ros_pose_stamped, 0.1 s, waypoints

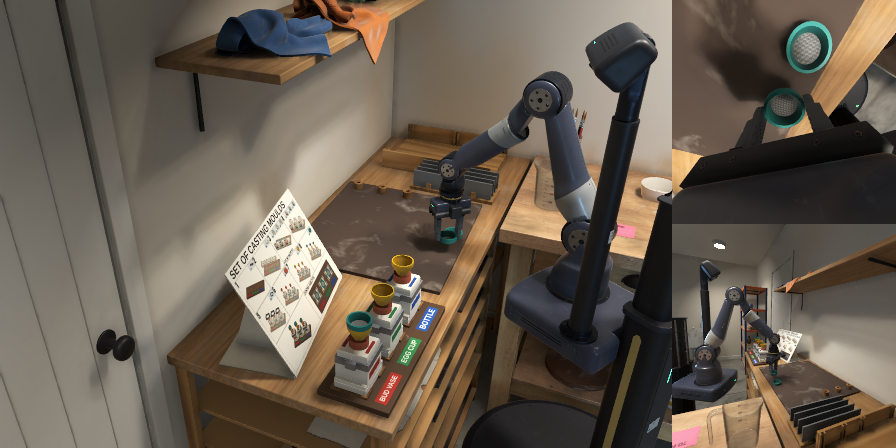R 429 126 63, 1 -1 -100, -31 -95 0, 55. Base. Camera -743 1324 1050, 72 -49 -50, -57 -82 -1
pose: {position: {x: 0.4292, y: 0.1264, z: 0.0633}, orientation: {x: 0.988, y: -0.154, z: 0.004, w: 0.002}}
gripper: {position: 0.0547}
base: {forward: 0.0000, left: 0.0000, turn_left: 0.000}

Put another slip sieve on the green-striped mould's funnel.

pose: {position: {x: 0.4064, y: 0.1710, z: 0.1252}, orientation: {x: 0.988, y: -0.152, z: 0.004, w: 0.001}}
gripper: {position: 0.0447}
base: {forward: 0.0008, left: -0.0006, turn_left: 0.000}
